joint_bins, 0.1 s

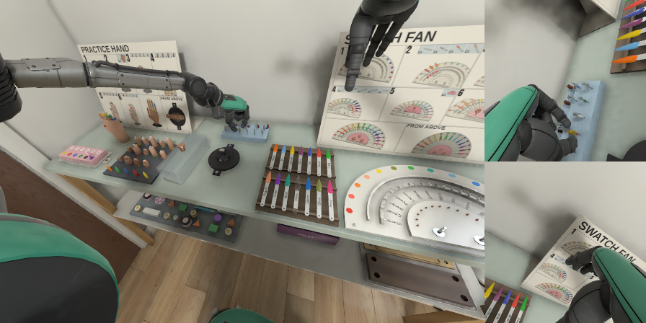R joints 111 17 -69 83 -120 97 -121, 602 4 256, 0 0 -100, 100 0 0, 96, tips 15 -12 123, 21 106 124, 4 106 125, -13 107 122, -28 104 102. L joints -41 125 36 93 110 -23 -15, 635 288 50, 17 9 -98, -79 60 -8, 5, tips 15 -32 125, 16 -61 125, 6 -43 75, -10 -40 66, -22 -39 60. Torso joints 163. Camera 181 37 404, 61 35 -71, 40 -91 -10

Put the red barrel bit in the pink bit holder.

128 128 128 128 128 128 128 255 128 128 128 128 128 128 128 128 128 128 128 128 128 128 128 128 128 128 128 128 128 128 13 128 128 128 128 128 128 128 128 128 128 128 128 128 128 128 128
